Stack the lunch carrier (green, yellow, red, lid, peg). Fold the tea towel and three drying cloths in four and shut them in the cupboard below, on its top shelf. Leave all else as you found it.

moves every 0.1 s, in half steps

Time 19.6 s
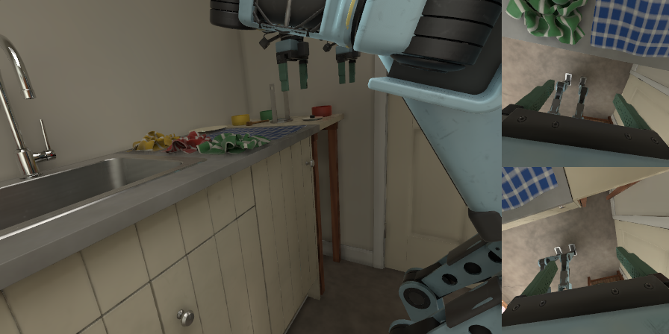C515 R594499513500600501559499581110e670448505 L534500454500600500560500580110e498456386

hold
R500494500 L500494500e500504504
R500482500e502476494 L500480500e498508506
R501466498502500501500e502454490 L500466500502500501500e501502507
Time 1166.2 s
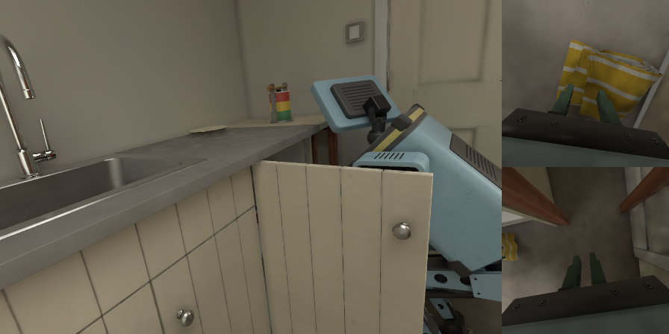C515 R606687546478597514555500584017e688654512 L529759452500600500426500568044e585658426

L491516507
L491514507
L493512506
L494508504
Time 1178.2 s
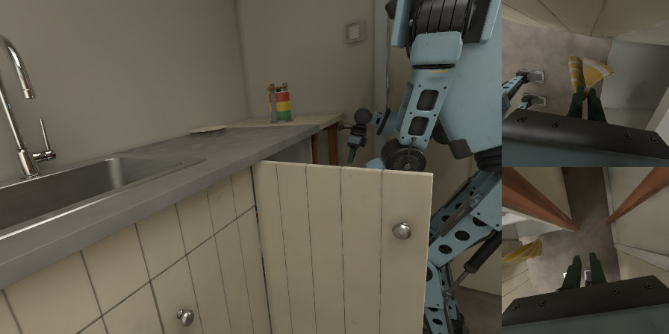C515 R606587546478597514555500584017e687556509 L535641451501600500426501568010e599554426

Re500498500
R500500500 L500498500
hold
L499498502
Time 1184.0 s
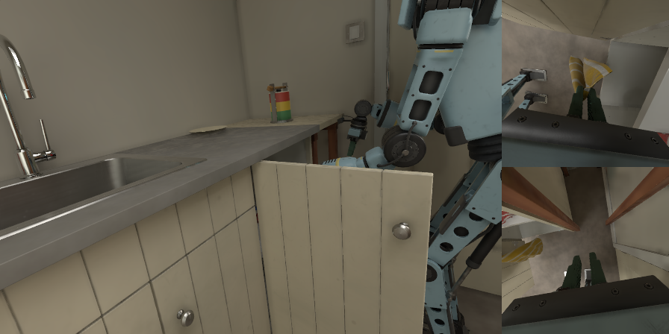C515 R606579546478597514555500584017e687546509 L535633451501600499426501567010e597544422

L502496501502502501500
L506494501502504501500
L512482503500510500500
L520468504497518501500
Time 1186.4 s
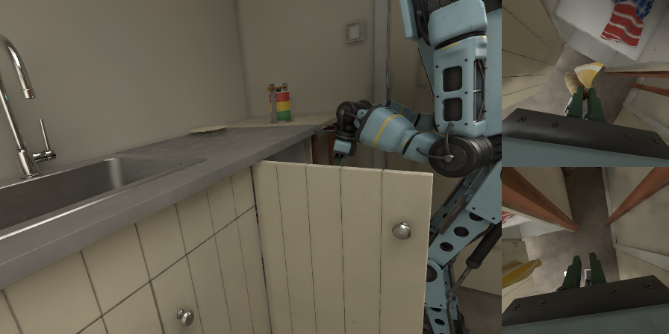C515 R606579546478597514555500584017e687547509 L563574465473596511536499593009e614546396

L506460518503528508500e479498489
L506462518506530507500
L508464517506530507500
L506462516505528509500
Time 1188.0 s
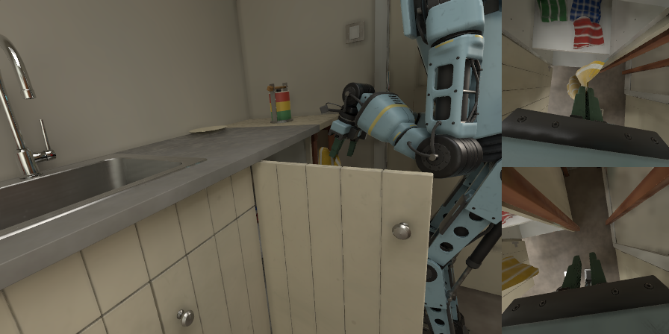C515 R606579546478597514555500584017e687546509 L565559471471591529569499572003e605545392

hold
hold
hold
hold
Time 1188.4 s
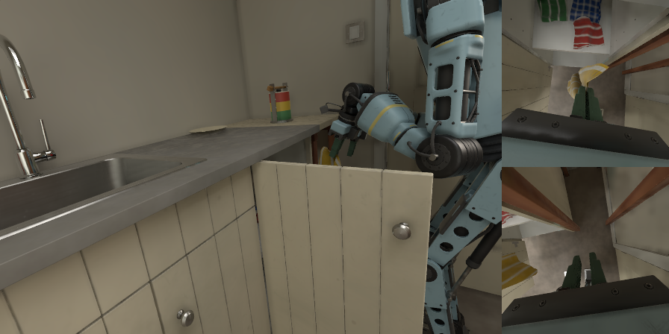C515 R606579546478597514555500584017e687546509 L565559471471591529569499572003e605545392

hold
hold
hold
hold
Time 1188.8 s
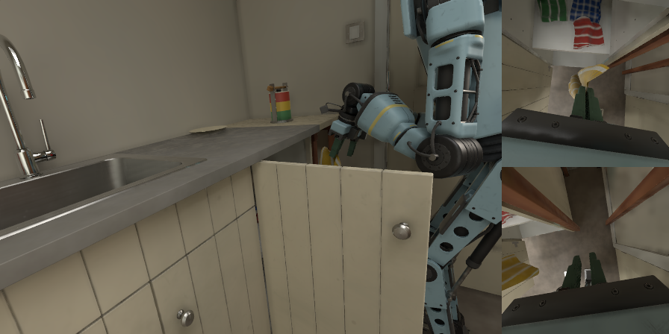C515 R606579546478597514555500584017e687546509 L565559471471591529569499572003e605545392

hold
hold
hold
hold
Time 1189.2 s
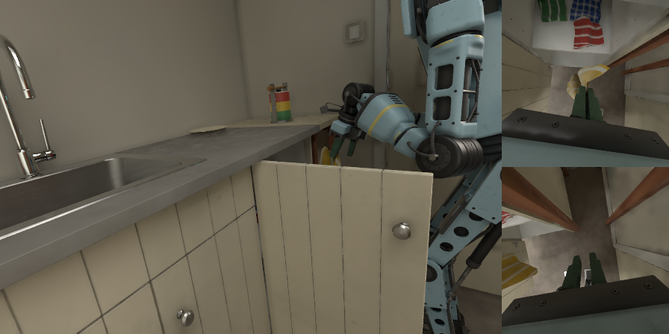C515 R606579546478597514555500584017e687546509 L565559471471591529569499572003e605545392

hold
hold
hold
hold
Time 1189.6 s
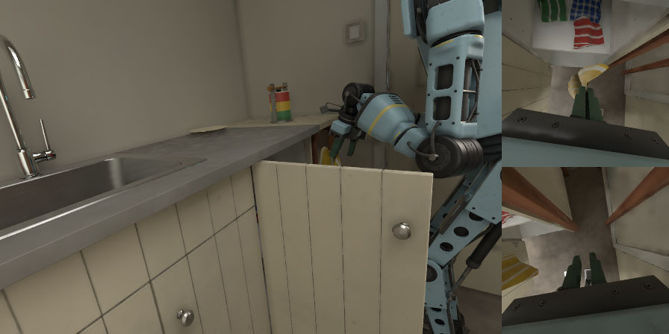C515 R606579546478597514555500584017e687546509 L565559471471591529569499572003e605545392

hold
hold
hold
hold
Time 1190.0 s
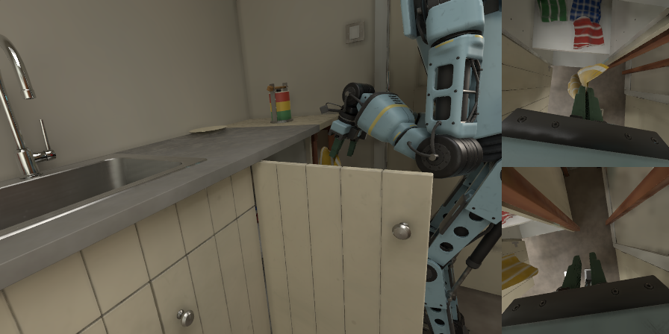C515 R606579546478597514555500584017e687546509 L565559471471591529569499572003e605545392

hold
hold
hold
hold
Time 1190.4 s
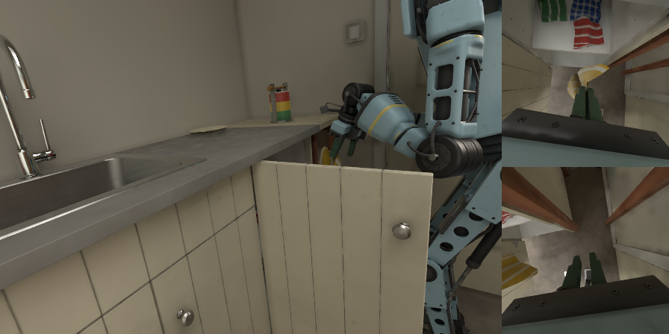C515 R606579546478597514555500584017e687546509 L565559471471591529569499572003e605545392

hold
hold
hold
hold
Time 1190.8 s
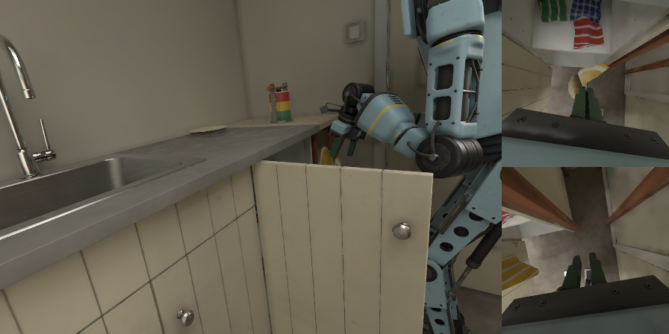C515 R606579546478597514555500584017e687546509 L565559471471591529569499572003e605545392

hold
hold
L500498504500502500500
L502494512500506500500
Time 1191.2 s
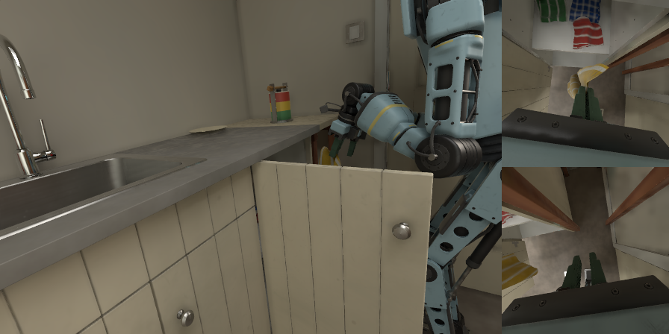C515 R606579546478597514555500584017e687546509 L565559472471591529570499572003e605545392

L503492519498508499500e480502516
L504488526498510499500e471500522
L506484533498514499500e467500527
L508480536499518497500e462498534
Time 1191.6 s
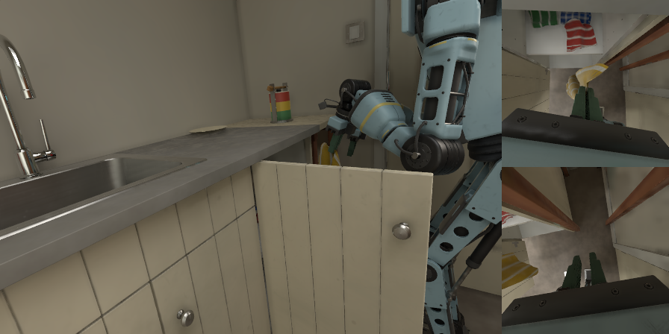C515 R606579546478597514555500584017e687546509 L566556478474592530576500565003e599545397

L511478541499522497500e456496538
L513474547498526499500e451492544
L514470549496528498500e446488549
L516466550497530497500e443482552
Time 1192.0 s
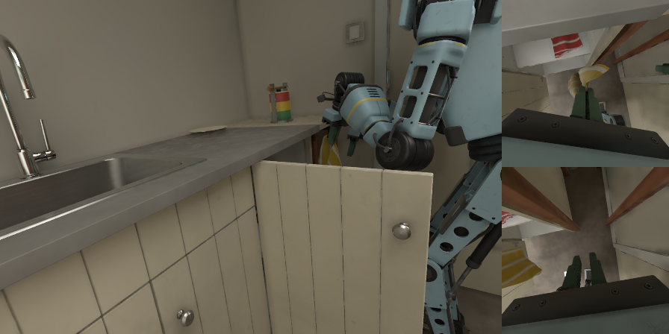C515 R606579546478596514555500584017e687546509 L569550488482593533587500549003e588543406

L519462552497534497500e438476554
L522458551496538498500e435470555
L525456548496540498500e434464557
L527454544496540498500e435458555
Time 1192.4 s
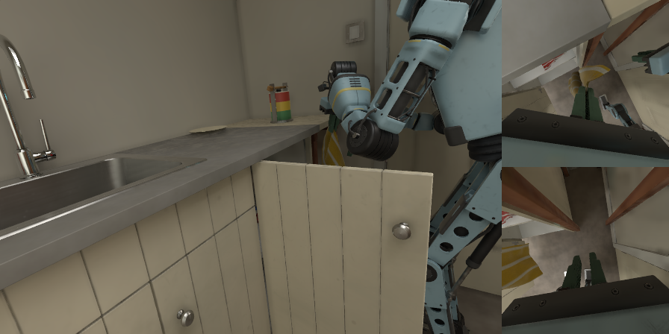C515 R606579546478597514555500584017e687546509 L573542498491594534597500525003e574537418

L527454538494542498500e436452553
L527452533494544499500e436444549
L526452526494544499500e437440545
L524452521496544500500e438436539
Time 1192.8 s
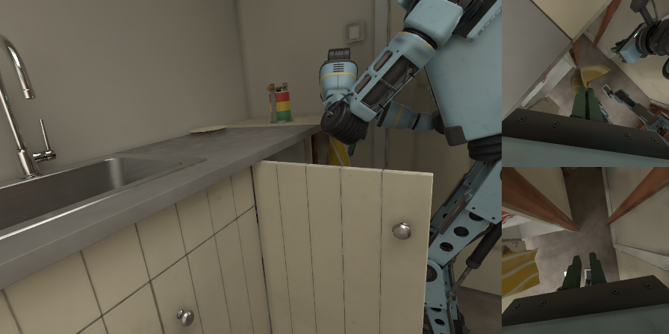C515 R606579546478597514555500584017e687546509 L580530506503595530599500489003e560525429

L521454513496544500500e441432531
L516456504494542499500e446430525
L513456499494538499500e451430518
L509460493495534502500e455430513
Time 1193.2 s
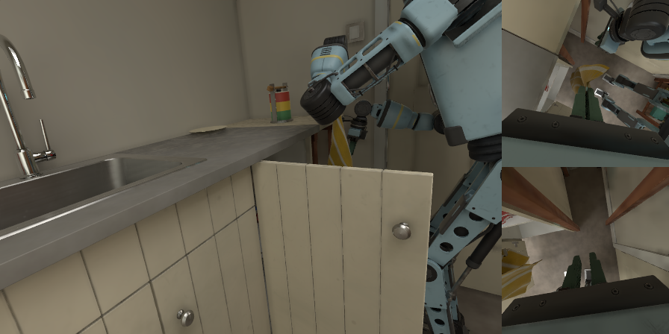C515 R606579546478597514555500584017e687546509 L583521507511596524591500459003e548510435

L506460492497532503500e457432508
L503464488495528502500e464436504
L499466487496522500500e470440500
L498470488497518501500e476448496
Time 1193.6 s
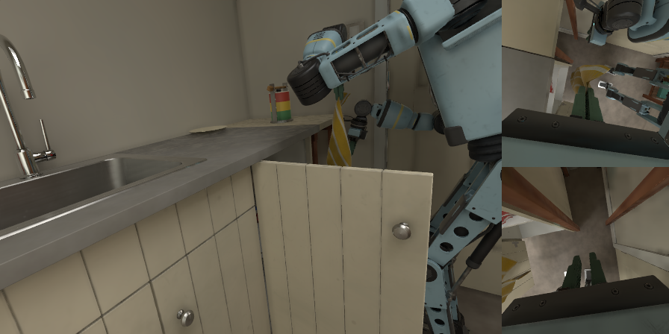C515 R606579546478597514555500584017e687546509 L583513504513597519582500442003e540496436

L498474488497516501500e480456496
L498478490497512501500e484462497
L497484492497508501500e488472497
L498488495499506502500e493480497
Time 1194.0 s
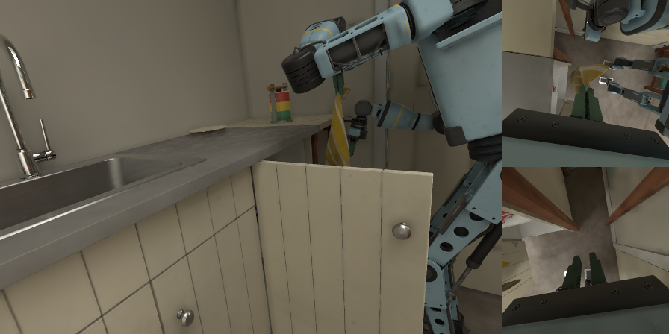C515 R606579546478597514555500584017e687547509 L583509502514598516577500436003e537487435

L499492497
hold
hold
hold
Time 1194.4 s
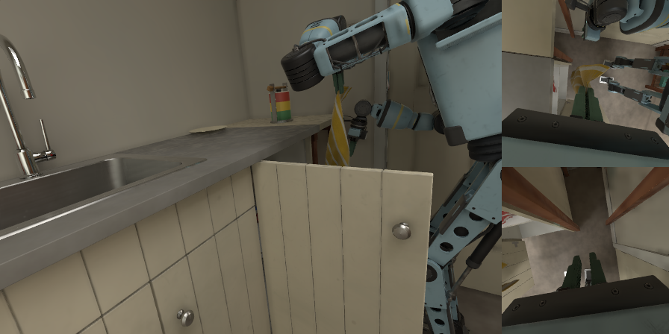C515 R606579546478597514555500584017e687546509 L583508502513598516576500435003e536486435

hold
hold
hold
hold
hold
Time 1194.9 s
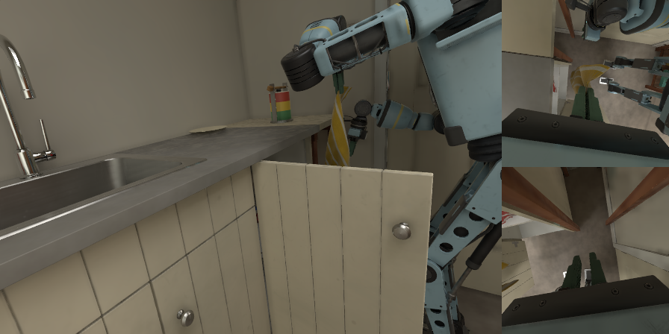C515 R606579546478597514555500584017e687546509 L583508502513598516576500435003e536486435

B500502500
B499506501
L499500497 B498512503
B497518504
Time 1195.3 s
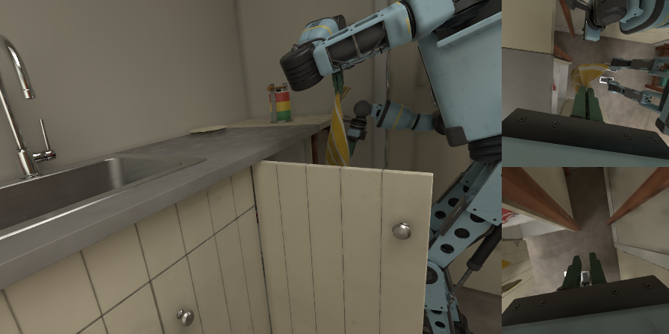C515 R604579543478597514554501584017e686546507 L581508499513598516577500436003e535486432

B496524505
B495528506
B494531507
B494533508
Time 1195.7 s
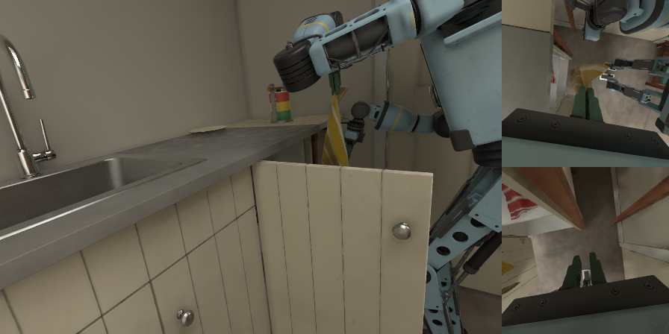C515 R596579530478597513553500585017e679546497 L574508486513598516578500437003e530486420

B494535508
B494535508
B493535508
B494534507
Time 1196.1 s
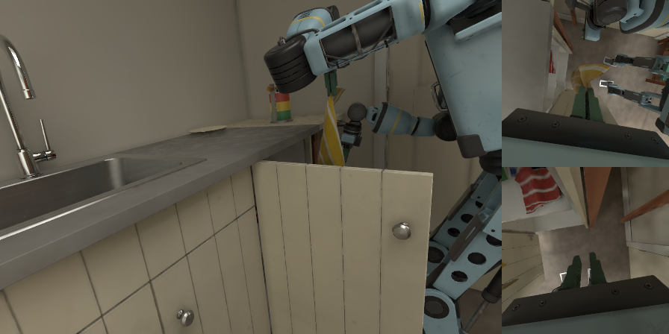C515 R587579514477597513551500586017e671546483 L566508470513598517579500439003e523486402

B495531507
B495527506
B495523505
B497519504
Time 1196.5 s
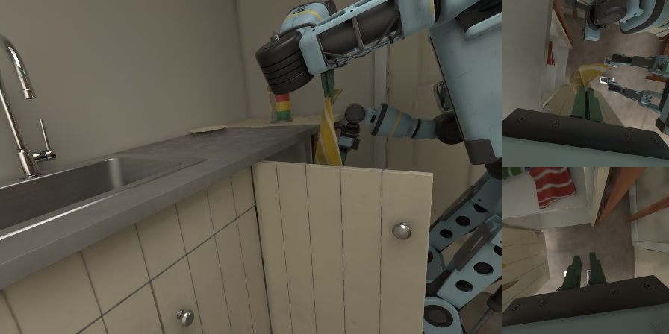C515 R580579503477597513549500587017e664546472 L560508458512598517580500440003e518486389

B498513503
B499508502
hold
hold
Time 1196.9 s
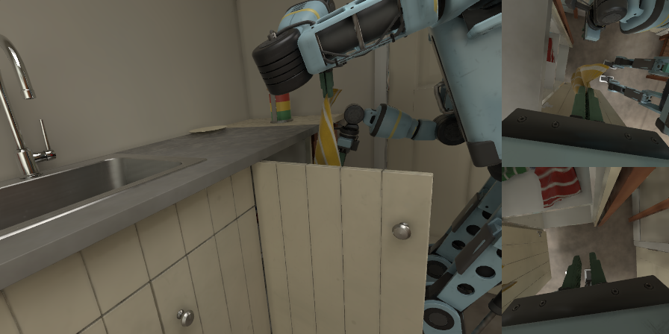C515 R579579500477597513549500587017e662546469 L559508455512598517581500441003e517486384

hold
hold
hold
hold
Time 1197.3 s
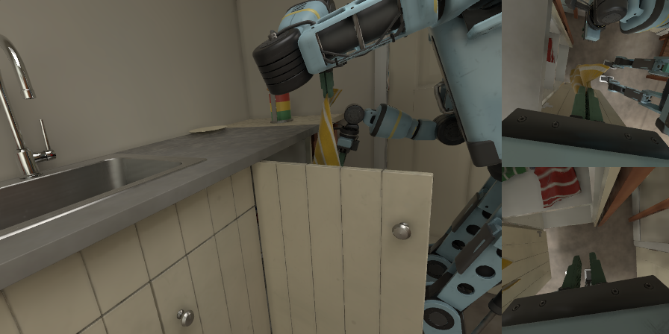C515 R579579500477597512549500587017e662546469 L559508455512598517581500441003e517486385

hold
hold
hold
hold
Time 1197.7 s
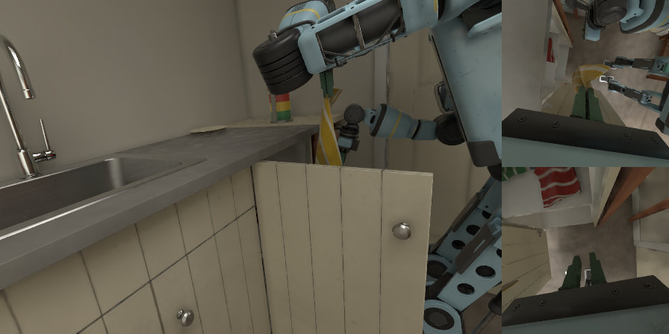C515 R579579500477597512549500587017e662546469 L559508455512598517581500441003e517486385

hold
hold
hold
hold
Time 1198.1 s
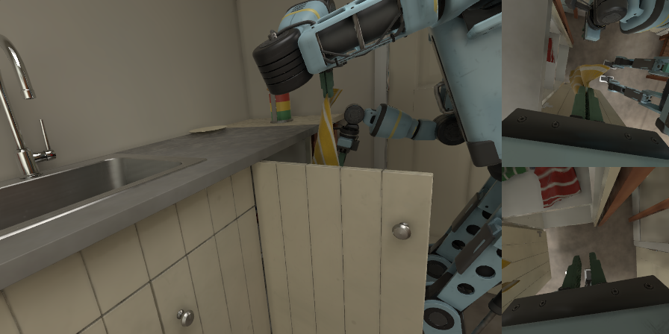C515 R579579500477597512549500587017e662546469 L559508455512598517581500441003e517486385

hold
hold
hold
hold
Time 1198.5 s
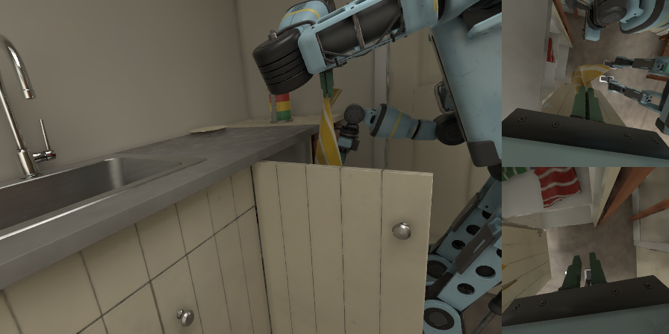C515 R579579500477597512549500587017e662546469 L559508455512598517581500441003e517486385

hold
hold
hold
hold
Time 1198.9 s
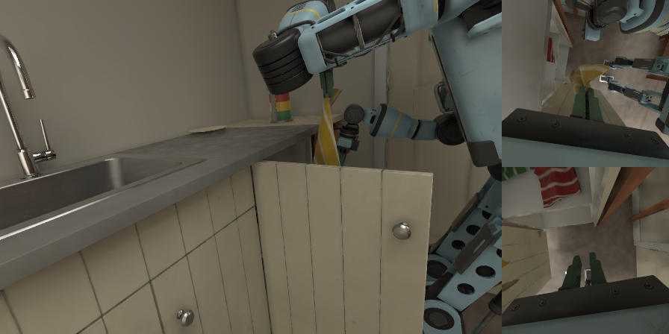C515 R579579500477597512549500587017e662546469 L559508455512598517581500441003e517486385

hold
hold
hold
hold
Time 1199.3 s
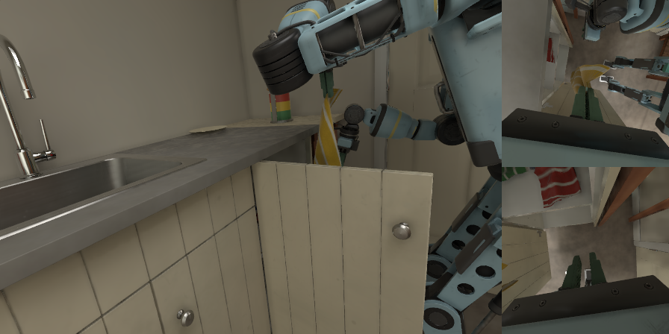C515 R579579500477597512549500587017e662546469 L559508455512598517581500441003e517486385

hold
hold
hold
hold
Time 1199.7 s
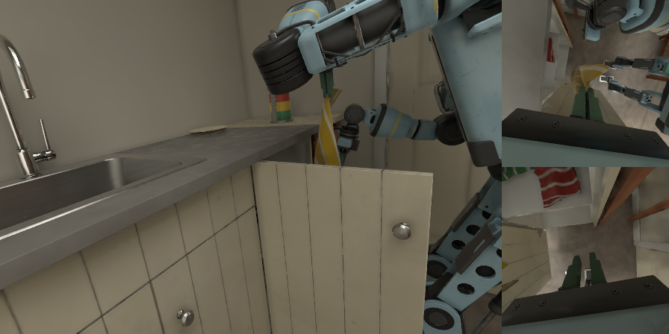C515 R579579500477597512549500587017e662546469 L559508455512598517581500441003e517486385

hold
hold
hold
hold
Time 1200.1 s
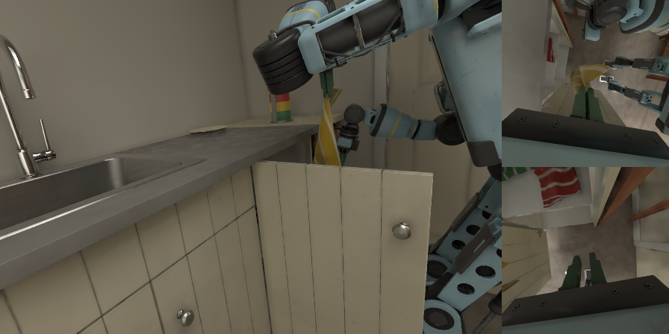C515 R579579500477597512549500587017e662546469 L559508455512598517581500441003e517486385

hold
hold
hold
hold
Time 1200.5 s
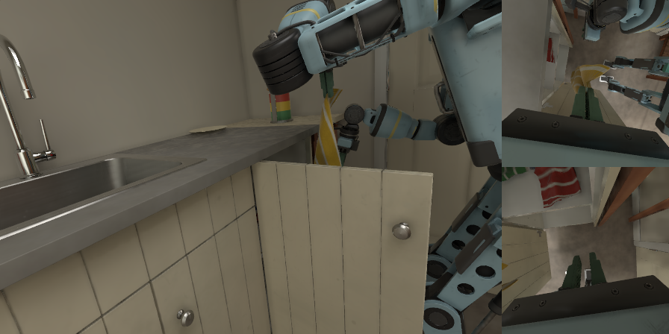C515 R579579500477597512549500587017e662546469 L559508455512598517581500441003e517486385

hold
hold
hold
hold
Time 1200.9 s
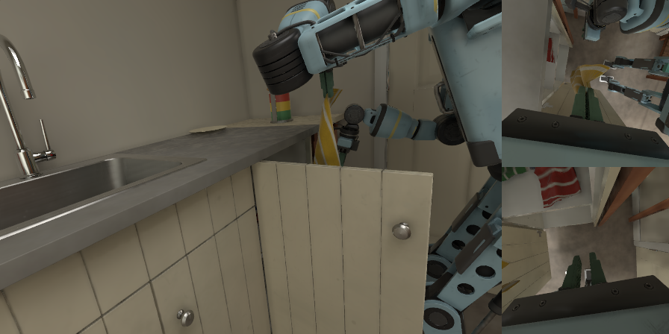C515 R579579500477597512549500587017e662546469 L559508455512598517581500441003e517486385

hold
hold
hold
hold
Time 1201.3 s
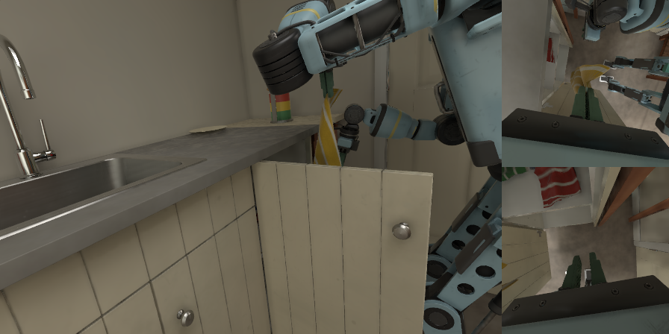C515 R579579500477597512549500587017e662546469 L559508455512598517581500441003e517486385

hold
hold
hold
hold
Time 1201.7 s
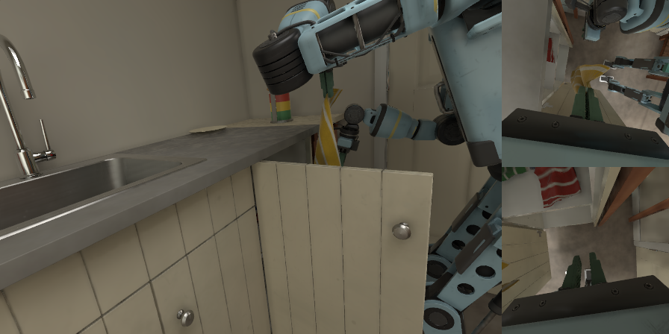C515 R579579500477597512549500587017e662546469 L559508455512598517581500441003e517486385

hold
hold
R500494500501500503500
R501486503502498505500
R504470506504496510500
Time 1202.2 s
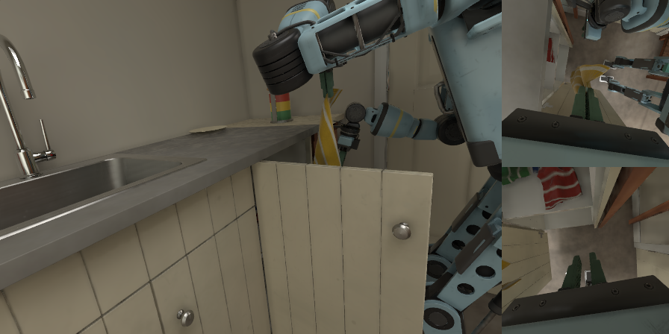C515 R579578500475596513548501588017e663546469 L559508455512598517581500441003e517486385

R505454509509496515500
R505442509511496520500
R505436509512494523500
R507432509512494523500
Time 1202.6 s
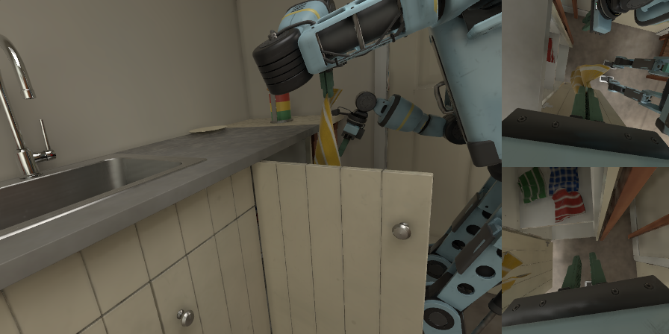C515 R580564502459589520544500590017e669546469 L559508455512598517581500441003e517486385

R506432511510494522500
R504434510510492522500
R502436512509488519500
R498438510506484516500
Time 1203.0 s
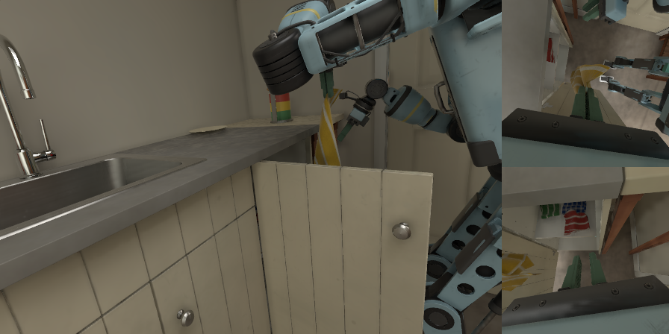C515 R581551504446581522539500592017e674546472 L559508455512598517581500441003e517486385

R493440510504478510500
R491442511502474505500
R489442511499472502500
R488444508499472502500
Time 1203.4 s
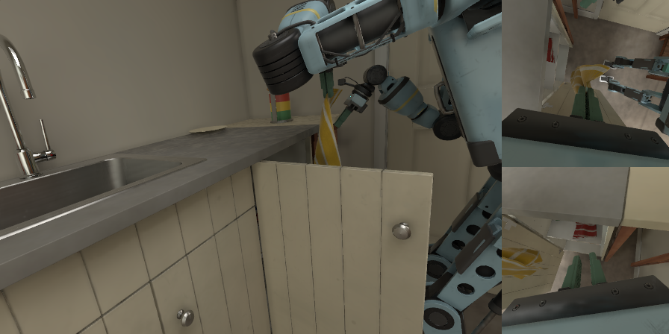C515 R579536507438578511518500598017e670544483 L559508455512598517581500441003e517486385

R488446508501472503500
R490446509502472501500
R491450507501470498500e465476568
R491456501500470496500e473468578
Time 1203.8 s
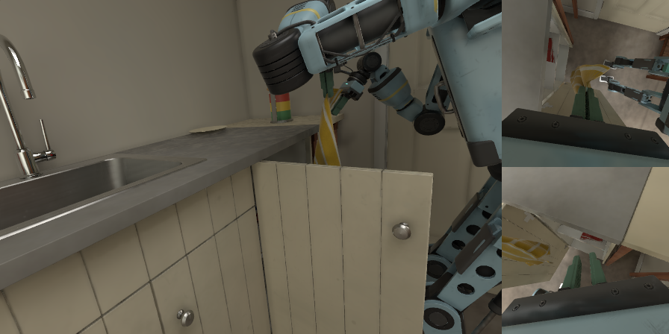C515 R577525508437578498496499600017e663541496 L559508455512598517581500441003e517486385

R493462495501470492500e478460582
R494468493505470489500e477456579
R494470493505470487500e475452574
R495470491505470487500e475448570
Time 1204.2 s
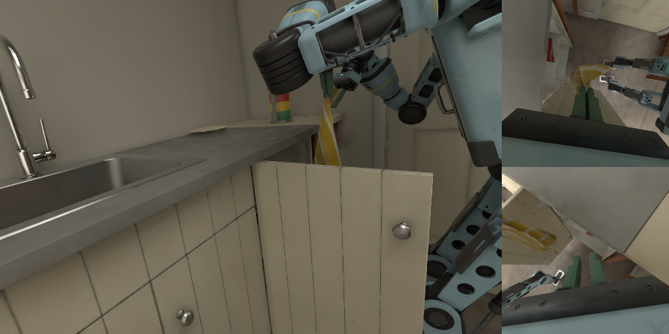C515 R575518506446583488474497596017e657531514 L559508455512598517581500441003e517486385

R495470491505470487500e474446565
R497470492504470486500e473446558
R497470492504470486500e472444551
R497470492504470486500e470444546
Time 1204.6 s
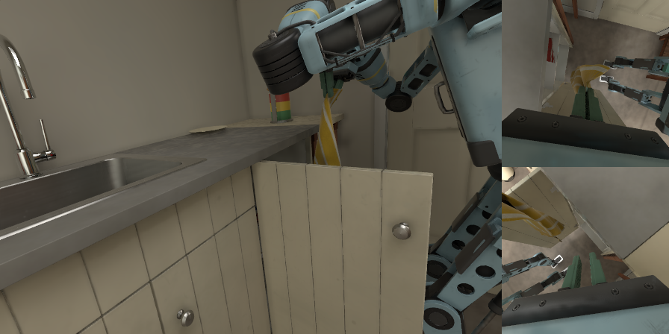C515 R575511504459589480452498588017e651519527 L559508455512598517581500441003e517486385

R495470491503470488500e470444539
R497472492505472489500e474446535
R498474495504476491500e479448530
R499484497503484493500e487462521
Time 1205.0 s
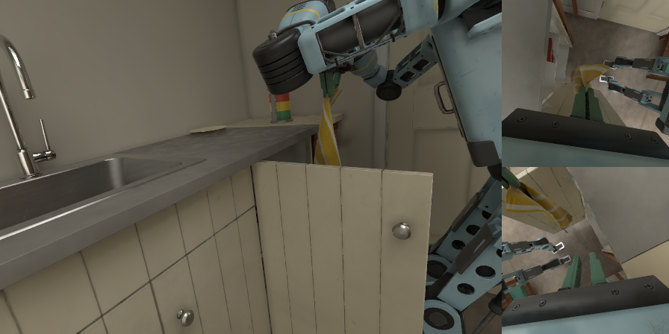C515 R574505503470592476436500577017e645507534 L559508455512598517581500441003e517486385

R498492499502490496500e495476513
R498496499e499488506
hold
hold
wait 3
